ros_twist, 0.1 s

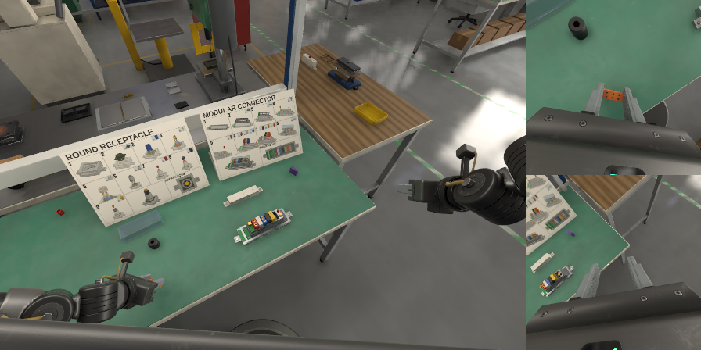R 481 -360 341, 61 0 -79, -1 -100 0, 50. L 290 347 72, 43 -10 -90, -21 -98 0, 33. Base. Head 3 52. Camera 125 4 828, 62 3 -79, 5 -100 0

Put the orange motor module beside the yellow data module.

right_twist: {linear: {x: 0.000, y: 0.000, z: 0.000}, angular: {x: 0.00, y: 0.00, z: 0.00}}
right_gripper: {position: 0.050}
left_twist: {linear: {x: 0.018, y: -0.028, z: 0.134}, angular: {x: 0.00, y: 0.00, z: 0.00}}
left_gripper: {position: 0.000}
cmd_vel: {linear: {x: 0.000, y: 0.000}, angular: {z: 0.00}}
head: {pan: 0.00, tilt: 0.00}
